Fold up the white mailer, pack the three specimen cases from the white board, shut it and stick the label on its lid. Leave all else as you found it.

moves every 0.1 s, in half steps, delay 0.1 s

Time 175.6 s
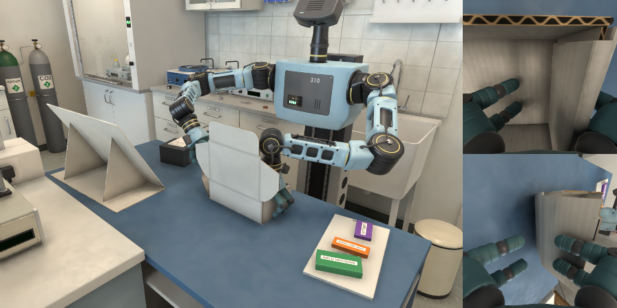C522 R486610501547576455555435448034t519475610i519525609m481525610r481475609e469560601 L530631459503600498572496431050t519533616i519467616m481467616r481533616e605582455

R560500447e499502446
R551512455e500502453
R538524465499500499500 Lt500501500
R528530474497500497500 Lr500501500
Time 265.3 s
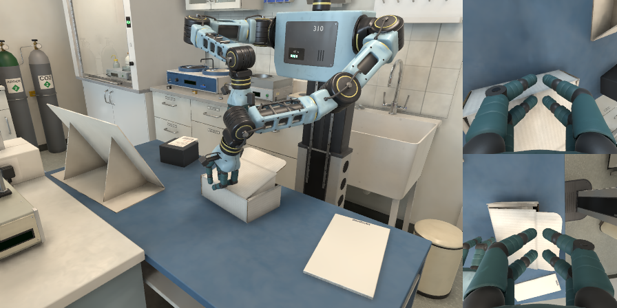C522 R513579498505600505576493565007t519488631i519511631m481511631r481489631e472505561 L492608463474591534446458573007t518511631i519488631m481489631r481512631e576544473

R597556475507500490500 L504514504
R580564492 Lm500498501
R561570507502500496500 Lm500496502
R542572519 Lm500494503
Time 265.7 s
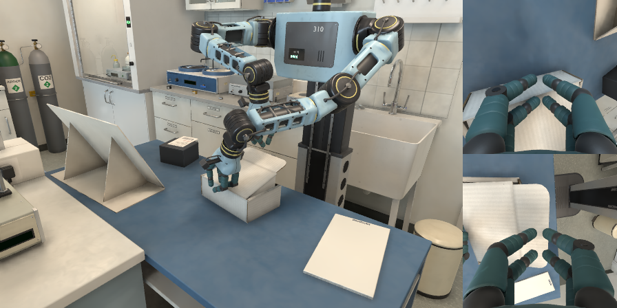C522 R526586494509599509575487565007t519488631i519511631m481511631r481489631e479510550 L492609463475591534446458573007t518511631i519488631m481493629r481512631e576544473

R530572524 Lm500492504
R525570524 Lm500491504
R522568521 Lm500490504
R518562516 Lm500489505
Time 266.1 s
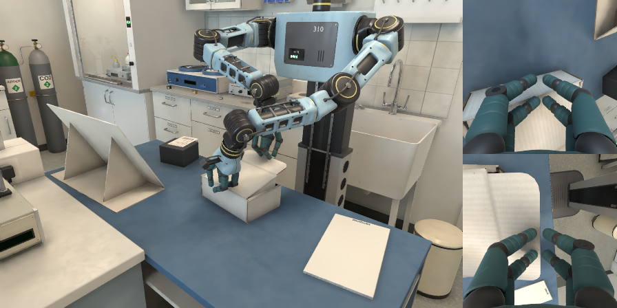C522 R532599497510599510575486565007t519488631i519511631m481511631r481489631e481517548 L492609463475591534446458573007t518511631i519488631m481493629r481512631e575544473

R514556515e512526495 L501504504m500488505
R516548515499500501500 Lm500488505
R522542521497500503500 Lm500487505
R523540522493500507500 Lm500487505
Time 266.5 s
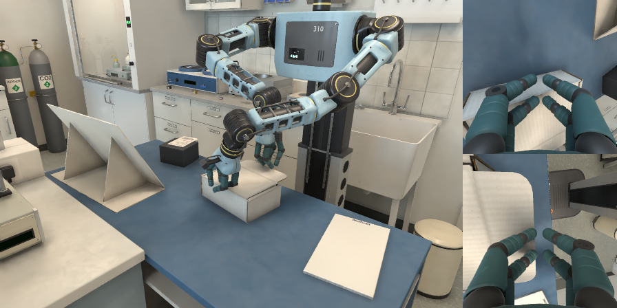C522 R535608499510599509575486565007t519488631i519511631m481511631r481489631e483522547 L492609463475591534446458573007t518511631i519488631m481492630r481512631e575543473

R523542522490500512500 Lm500486505
R519548518481500523500 Lm500486505
R514552515470500536500 Lm500485505
R507550507462500544500
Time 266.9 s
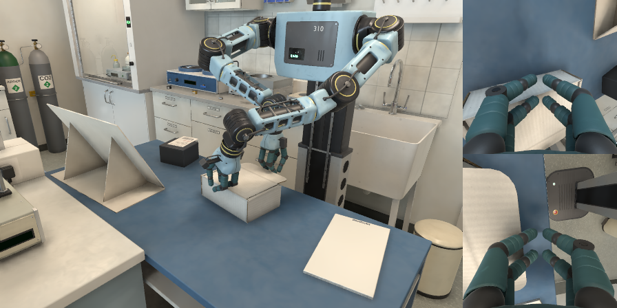C522 R538615502502600503576497565006t519489631i519511631m481511631r481489631e485524545 L492609463475591534446458573007t518511631i519488631m481491630r481512631e575543473

R501544501456500549500 Lm500484504
R495538494453500552500r500498500
R492530491454500551500t500498500r500497501
R493518490465500538500 Lm500483505
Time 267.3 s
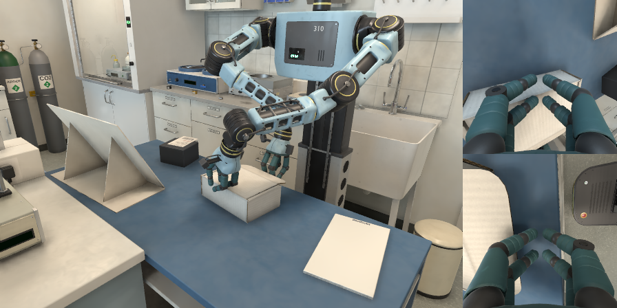C522 R537622502475595480572532562006t519490631i519512631m481511631r481490630e492527540 L492609463475591534446458573007t518511631i519488631m481490630r481512631e575543474

hold
Rr500496501 Lm500483505
R497502494t500497501 Lm500483505
Rr500496501 Lm500483505
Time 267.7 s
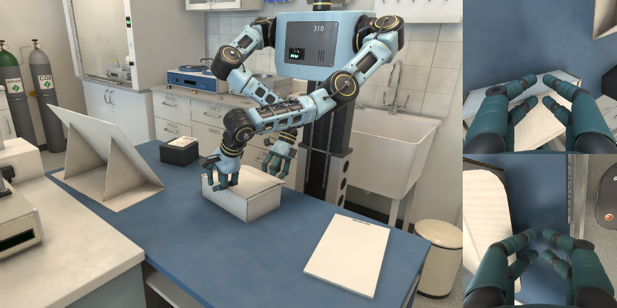C522 R537624502463587468566549557006t519489630i519512631m481511631r481490630e498531537 L492609463475591534446458573007t518511631i519488631m481490631r481512631e575543474

Rt499497502r500496502
R496500496500500500500r500496502 Lm500482504
R489490491497500503500
R481478485495500507500t500497501
R473464476495500507500r500496501e487468495 Lm500482505
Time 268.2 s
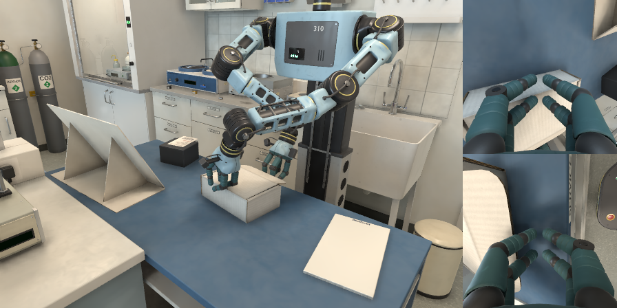C522 R537624501462587468566550556007t518489631i519512631m481511631r481489631e499531537 L492609463475591534446458573007t518511631i519488631m481489631r481512631e575543474

R467460473e482462498
R471468478499500501500
Rr500495501
hold
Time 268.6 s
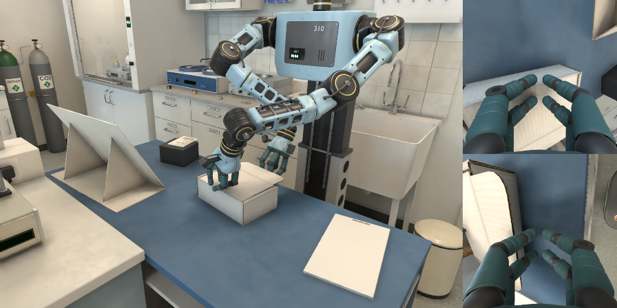C522 R534619498459585465564553555006t518489631i519512631m481511631r481490631e497527536 L492608463474591534446458573007t518511631i519488631m481489631r481512631e575543474

R492496494t500496501
Rt501495501r500493502
Lm500481505
hold
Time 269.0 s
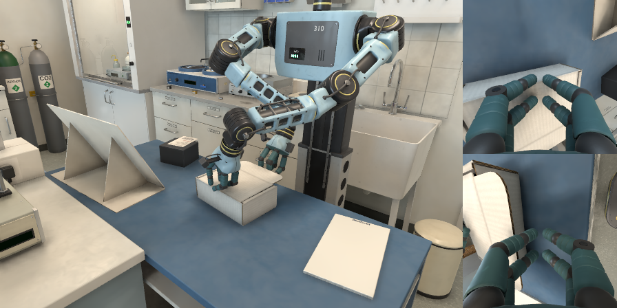C522 R533617498459584465564554555006t518490631i519512631m481511631r481490630e496526536 L492608463474591534446458573007t518511631i519488631m481489631r481512631e574542474

R494498497506500495500t500494501r500492502
R503496503519500480500
R510494507530500467500r500492502
R510496507530500467500
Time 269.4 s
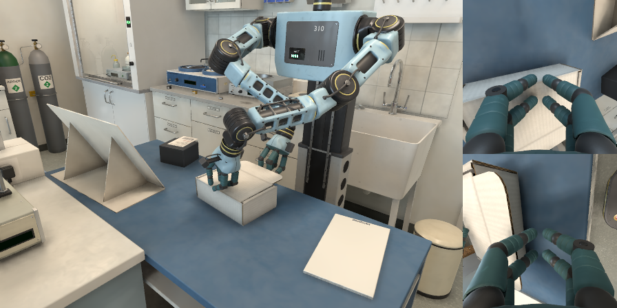C522 R533617498461586467565551556007t519489631i519512631m481511631r481489631e496525537 L492608463475591534446458573007t518511631i519488631m481489631r481512631e574543474

R506498503519500477500 L503508503
Rt500498501 L501496501m500480505
R500500500505500493500r500497501 L500486500497500503500
Rt500503500r500501500 L492482491491498511500
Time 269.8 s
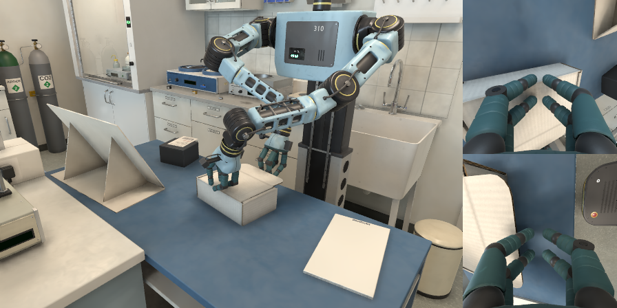C522 R534617499473594478571535561011t519484632i519512631m481511631r481484632e491524539 L492608463475591534446458573007t518511631i519488631m481488631r481512631e575543473

Rt500504499r500502500 L486484485482500519500m500485503
Rr500503499 L482488478476498527500m500490502
Rr500503499 L481492479475500529500m500496501
R501500501t500501500r500503499 L485494484482500522500m500499500
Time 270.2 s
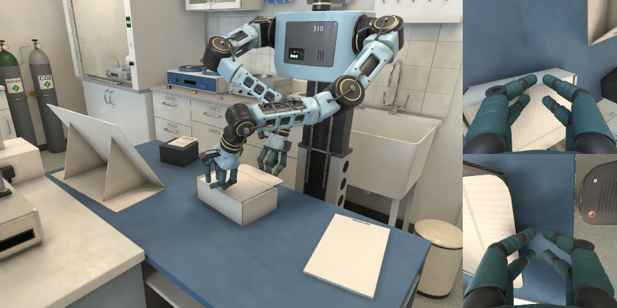C522 R534617499475594479572533562008t519487631i519512631m481511631r481485632e491524540 L490606462470591529448459575007t518511631i519488631m481477635r481512631e579546472

Lm500503499
L497498497495500507500m500506498
Lm500511497
Lm500510497
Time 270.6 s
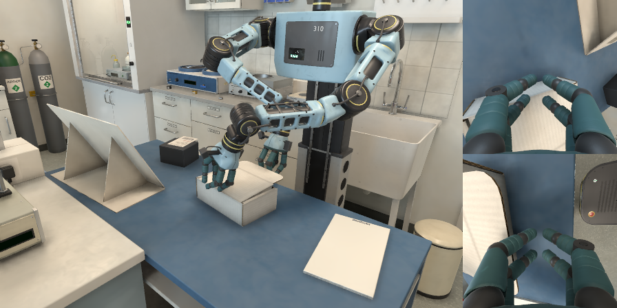C522 R534617499475594479572533562007t519488631i519512631m481511631r481488631e491524540 L487605459460589521453460579007t518511631i519488631m481478634r481512631e583549471

hold
L503500503m500504499
L503508503
L504514502
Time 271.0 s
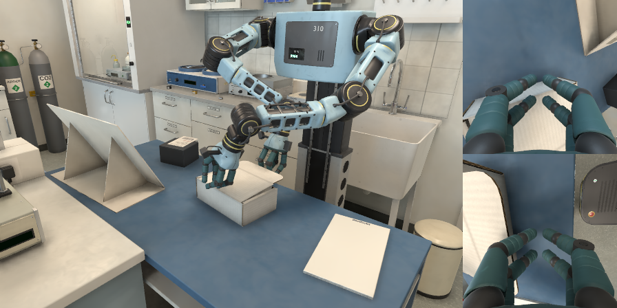C522 R534617499475594479572533562007t519488631i519512631m481511631r481488631e491524540 L487605459459589521453460579007t518511631i519488631m481487631r481512631e583549471

L504518502
R500502500 L504518502
R499514499 L503512503
R497526494
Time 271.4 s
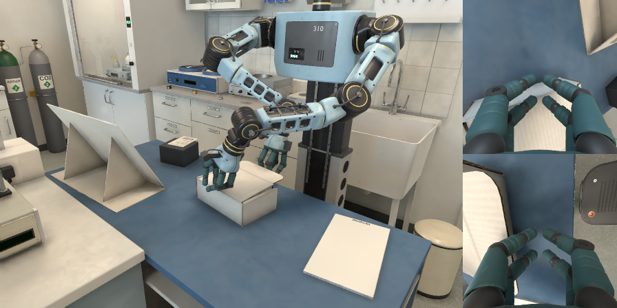C522 R534617499475594479572533562007t519489631i519512631m481511631r481489631e491524540 L488608459459589521453460579007t518511631i519488631m481489631r481512631e583550471

R495532491
R490530490
R486524488r500498501 Lm500498501
R485518490t500497500r500497501
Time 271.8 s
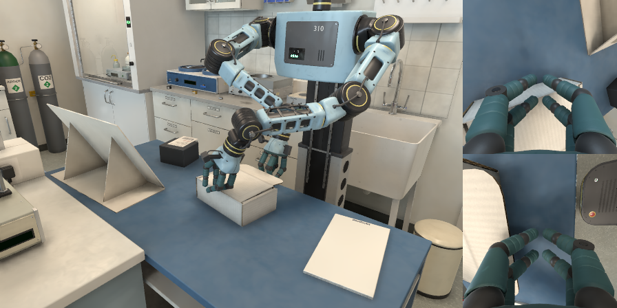C522 R534621498475594479572533561005t519490631i519512631m481511631r481490630e492526540 L488608458459589520453460579007t518511631i519488631m481490631r481512631e583549472

R486512491t500495501r500496501 Lm500497501
R488506492t500494502r500494502
Rt500492502r500493502
Rt500491503r500492503 Lm500497501
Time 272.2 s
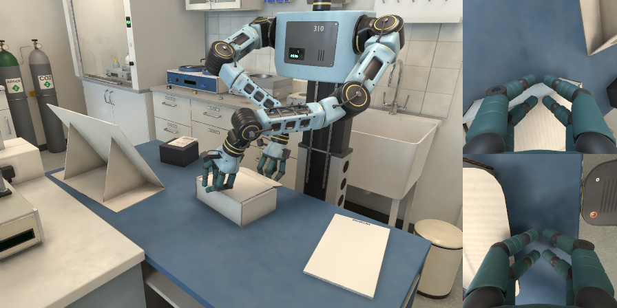C522 R533624497475594478572533562002t519493629i519512631m481511631r481493630e493528540 L488608458458589520453460579007t518511631i519488631m481489631r481512631e583549472

Rr500491503
Rt500490503
Rr500491502 L507508507
Rt499490502r500491502 L507510507
R490498493t499490503r500491502 L507514507
R486500488r500490502
R479500484t500490503 Lm500497502
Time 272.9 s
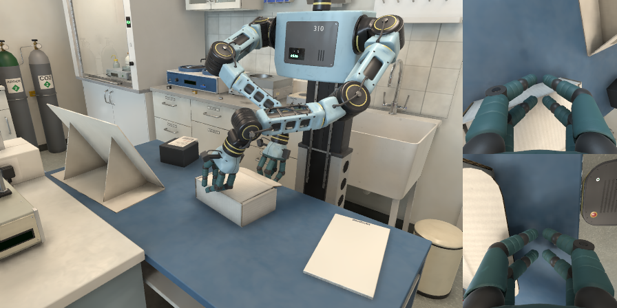C522 R533624498475594478572533561006t518490630i519512631m481511631r481490631e493528540 L487608458458589520454460579007t518511631i519488631m481489630r481512631e582549472

R475500479
R477498481 L507512510
R482496487 Lm500495503
Rt500497500r500497501
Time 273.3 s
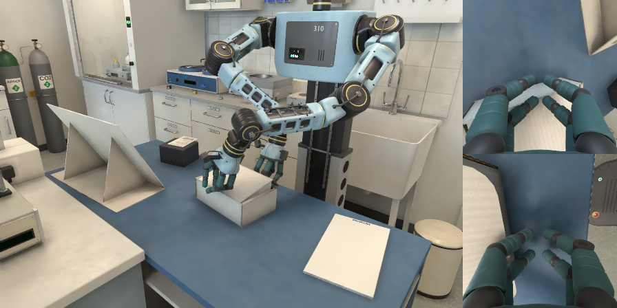C522 R531624495475594478572533561012t518484633i519512631m481511631r481484632e492527540 L488608458459589520453460579007t518511631i519488631m481491630r481512631e583549472

Rt500499500r500499501 Lm500491504
R496498498t500500499r500501500
Rt500501500r500502500 Lm500490504
Rr500503499 Lm500489504
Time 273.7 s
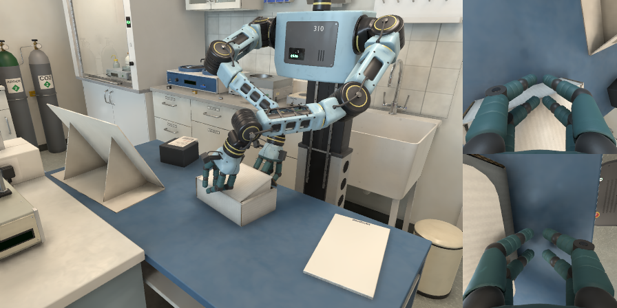C522 R530624494475594479572533561011t518485632i519512631m481511631r481484632e492527540 L488608458459589520453460579007t518511631i519488631m481492629r481512631e583550472

R496498498497500503500t500499500i500502500m500503500r500500499 Lm500488505
R490490495485500519500r500500499 Lm500487505
R485480490472500534500t500495499i500504500m500504500r500498499
R482468487470500536500m500503500r500497500 Lm500486505
R482460484475500526500t501494500r500497500
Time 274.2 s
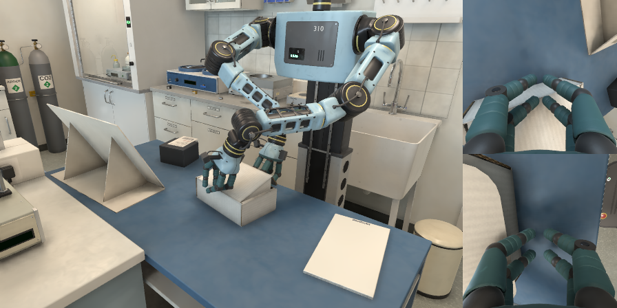C522 R529623494470592475570539560011t518486631i519513631m481514631r481486631e493527539 L488608458459589520453460579007t518511631i519488631m481492630r481512631e583549472

R482454484r500499500e497470491 Lm500485505
R479452484
R477456481500500500500t500497501 Lm500484505
R477462481504500496500 Lm500483505
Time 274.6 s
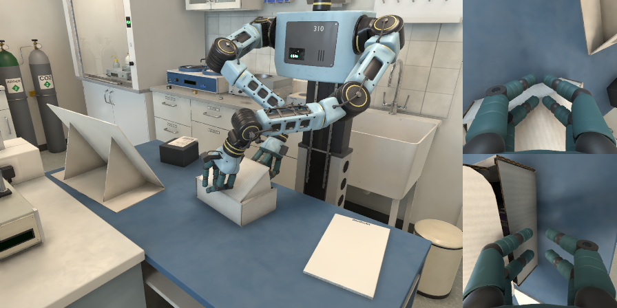C522 R526616491458583464564555554017t519483630i519516631m481516631r481483631e494524537 L488608458459589520453460579007t518511631i519488631m481491630r481512631e583550472

R481474485t499498501
Rt499499501 Lm500482505
hold
Rt500499501
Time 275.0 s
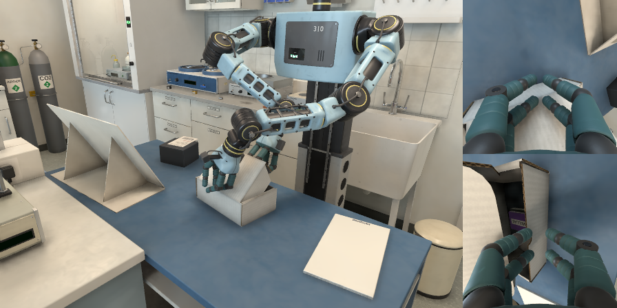C522 R523611489459584465564554555018t519482631i519516631m481516631r481483631e492520538 L488608459459589520453460579007t518511631i519488631m481491630r481512631e583550472

Rt500499501 Lm500482505
Lm500481505
R497498497501498499500t500499500
R488498490504498496500
R478498482506498495500 Lm500480506
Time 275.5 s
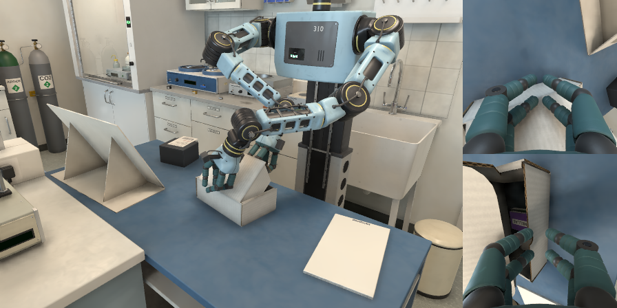C522 R523611488460585465564553555016t519483631i519516631m481516631r481483631e491520538 L488608459459589521453460579007t518511631i519488631m481490630r481512631e583550472

R474502478507500493500t500499500
R475510479505500493500r500501500 Lm500480506
R484524485505500493500 Lm500479505
R489532491 Lm500479505
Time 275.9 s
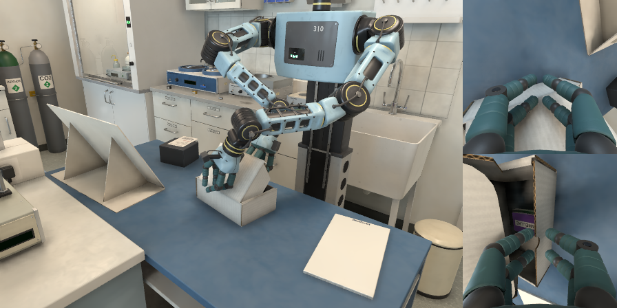C522 R519612485463587468566549557016t519484631i519516631m481516631r481484631e490519539 L488608459459589521453460579007t518511631i519488631m481490631r481512631e583549472

R494528497503500497500
hold
R499506499501500499500 Lm500478505
hold
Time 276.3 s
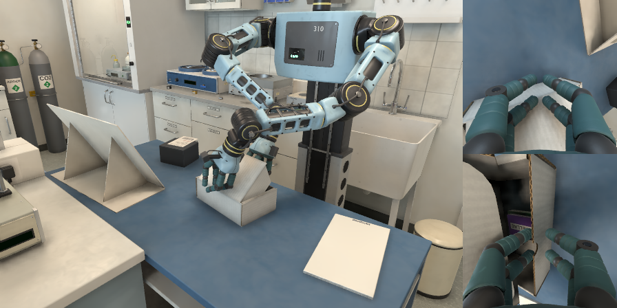C522 R518615485464588469567548557016t519484631i519516631m481516631r481484631e490521539 L488608459459589521453460579007t518511631i519488631m481490631r481512631e583549472

R500500500
Lm500477505
Rt500504500i500496500m500495500r500505500
Rt500505500
Rt500505500i500496500m500495500
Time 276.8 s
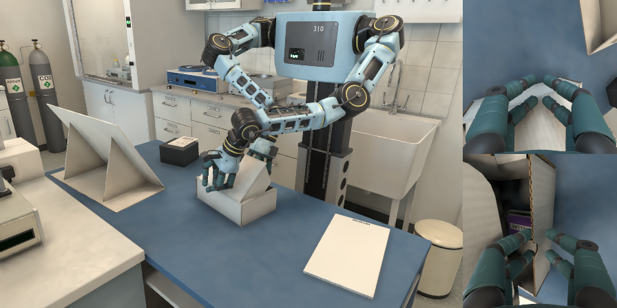C522 R518616485464588469567547557015t519485631i519515631m481515631r481485631e490521539 L488608459459589521453460579007t518511631i519488631m481490631r481512631e583549472

Rt500501500i500496500m500495500r500499500 Lm500476505
Rt500499500i500496500m500495500r500499500
Ri500496500m500495500
Ri500496500m500495500
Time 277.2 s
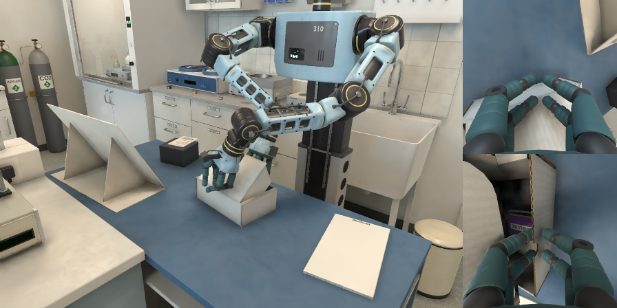C522 R518616485464588469567547557006t519488631i519510631m481509631r481487631e490521540 L488608459459589521453460579007t518511631i519488631m481490631r481512631e583550472

Ri500496500 Lm500476505
Rt500501500i500499500m500499500r500502500 Lm500475505
Rt500507497i500493496m500491495r500510496
Rt500512495i500485492m500483491r500519492
Rt500515493i500481489m500479487r500522489
Rt500513494 Lm500475505
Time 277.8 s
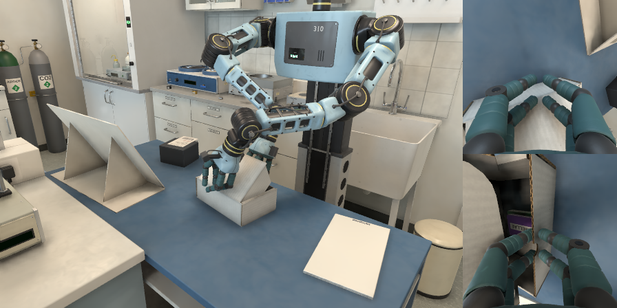C522 R518616485464588469567547557000t519489630i519505630m481505631r481489631e490521540 L488608459459589521453460579007t518511631i519488631m481489631r481512631e583550472

hold
Lm500474505
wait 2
L504502502
L504490496
L518476475
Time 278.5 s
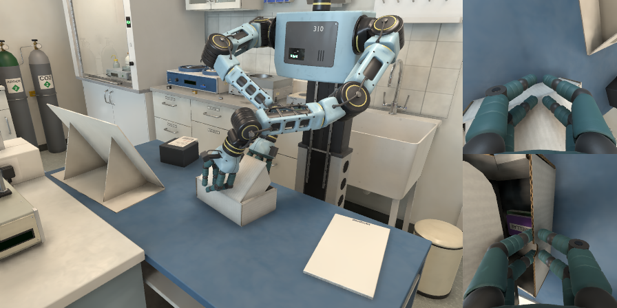C522 R518616485464588470567547558000t519490630i519504629m481504630r481489631e490521540 L488608459459589521453460579007t518511631i519488631m481489631r481512631e583549472

L537466449
L559468429m500488501
Ri500484491r500520489 L575472419m500510498
L584480417m500519496e560496456
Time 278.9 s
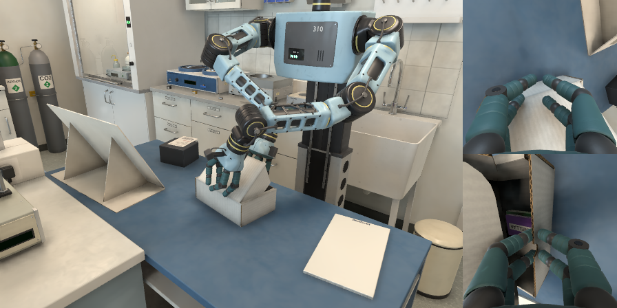C522 R518616484464588470567547558000t519490630i519504629m481504630r481490631e490521540 L492604453459589521453460579007t518511631i519488631m481467636r481512631e586549468

R503498503500500500500 L588484416m500519496
R497492500504500496500 L588486416
R494484497507500490500 L584486417
R488472492515500484500 L572488428
